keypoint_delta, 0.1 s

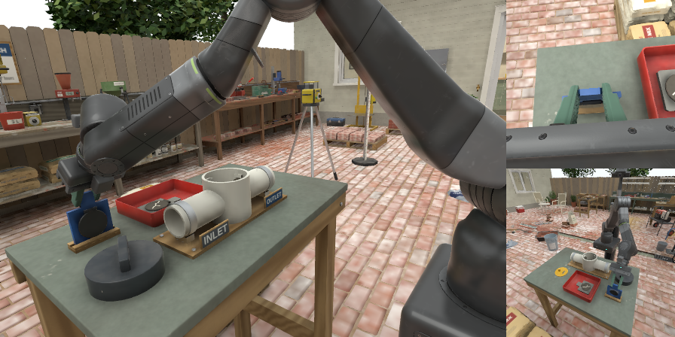R -369 225 585, -53 75 40, 60 0 80, 29. Base. Camera 332, -1 29 96, 100 5 0

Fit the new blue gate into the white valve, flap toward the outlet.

R500495500518501523483501478 B500500500
